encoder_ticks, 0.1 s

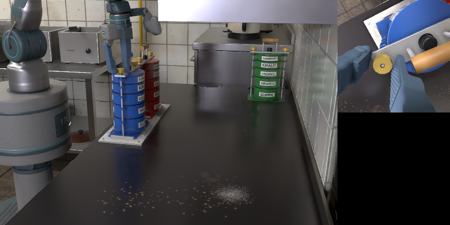R joints 27 15 109 4 55 18, 470 -207 239, 5 4 -100, 73 68 6, 33. Torso joints 19. Base. Camera 770 -1426 505, -12 94 -32, 99 13 0
2355,2218,3283,2096,2674,2248,33,19,0,0,2048

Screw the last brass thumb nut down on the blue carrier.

2358,2219,3280,2101,2683,2159,18,19,0,0,2048
